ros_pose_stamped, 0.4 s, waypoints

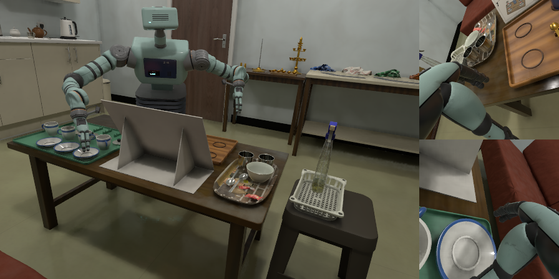R 730 -273 57, 1 0 -100, 94 34 1, 81, tips 13 -22 97, 18 101 98, 3 101 98. L 450 420 165, 0 0 -100, -100 0 0, 81, tips 13 11 103, 18 -89 104, 3 -89 105. Base. Camera 1774 108 497, -92 12 -36, 11 99 6
right_pose: {position: {x: 0.7302, y: -0.2731, z: 0.0565}, orientation: {x: 0.575, y: 0.818, z: 0.003, w: 0.003}}
right_gripper: {position: 0.0806}
right_thumb: {thumb_x: 0.0129, thumb_y: -0.0218, thumb_z: 0.0966}
right_index: {index_x: 0.0180, index_y: 0.1007, index_z: 0.0977}
right_middle: {middle_x: 0.0033, middle_y: 0.1012, middle_z: 0.0982}
left_pose: {position: {x: 0.4501, y: 0.4196, z: 0.1650}, orientation: {x: 0.706, y: -0.708, z: -0.002, w: 0.000}}
left_gripper: {position: 0.0806}
left_thumb: {thumb_x: 0.0126, thumb_y: 0.0107, thumb_z: 0.1031}
left_index: {index_x: 0.0178, index_y: -0.0893, index_z: 0.1042}
left_middle: {middle_x: 0.0034, middle_y: -0.0894, middle_z: 0.1054}
base: {forward: 0.0000, left: 0.0000, turn_left: 0.000}

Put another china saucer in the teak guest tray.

right_pose: {position: {x: 0.7286, y: -0.2726, z: 0.0190}, orientation: {x: 0.574, y: 0.818, z: 0.018, w: 0.011}}
right_thumb: {thumb_x: 0.0129, thumb_y: -0.0226, thumb_z: 0.0966}
right_index: {index_x: 0.0180, index_y: 0.1016, index_z: 0.0969}
right_middle: {middle_x: 0.0033, middle_y: 0.1013, middle_z: 0.0981}
left_pose: {position: {x: 0.4502, y: 0.4193, z: 0.1650}, orientation: {x: 0.706, y: -0.708, z: -0.002, w: 0.000}}
left_thumb: {thumb_x: 0.0125, thumb_y: 0.0101, thumb_z: 0.1032}
left_index: {index_x: 0.0177, index_y: -0.0887, index_z: 0.1043}
left_middle: {middle_x: 0.0034, middle_y: -0.0895, middle_z: 0.1053}
